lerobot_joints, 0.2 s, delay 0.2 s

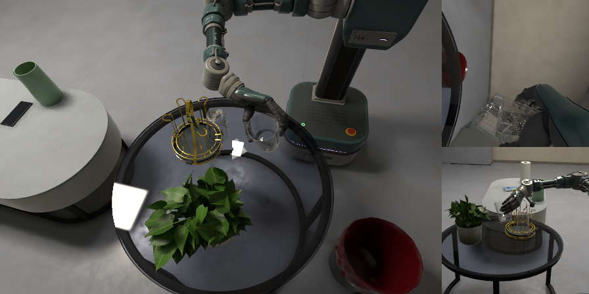R joints 92 82 -97 99 -16 45 35, 558 -259 247, 80 37 -47, -30 93 21, 66, tips 15 4 124, 21 85 125, 4 86 125, -12 86 122, -27 89 109. Torso joints 313. Camera 971 -234 808, -51 -20 -83, -26 96 -7
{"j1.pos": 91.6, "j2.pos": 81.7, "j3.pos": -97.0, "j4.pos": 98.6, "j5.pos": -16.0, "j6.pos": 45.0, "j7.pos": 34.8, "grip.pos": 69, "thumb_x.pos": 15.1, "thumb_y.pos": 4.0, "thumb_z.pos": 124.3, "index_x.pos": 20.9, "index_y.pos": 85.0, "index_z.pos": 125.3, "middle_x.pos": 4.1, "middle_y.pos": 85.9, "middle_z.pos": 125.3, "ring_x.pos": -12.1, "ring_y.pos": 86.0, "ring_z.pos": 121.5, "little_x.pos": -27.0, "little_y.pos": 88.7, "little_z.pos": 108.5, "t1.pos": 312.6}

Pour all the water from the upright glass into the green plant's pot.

{"j1.pos": 101.8, "j2.pos": 70.2, "j3.pos": -103.5, "j4.pos": 79.3, "j5.pos": -13.8, "j6.pos": 48.9, "j7.pos": 53.7, "grip.pos": 54, "thumb_x.pos": 13.5, "thumb_y.pos": 48.6, "thumb_z.pos": 115.2, "index_x.pos": 20.0, "index_y.pos": 61.6, "index_z.pos": 122.2, "middle_x.pos": 4.6, "middle_y.pos": 73.0, "middle_z.pos": 123.3, "ring_x.pos": -11.7, "ring_y.pos": 79.2, "ring_z.pos": 121.1, "little_x.pos": -27.7, "little_y.pos": 86.6, "little_z.pos": 109.4, "t1.pos": 312.3}
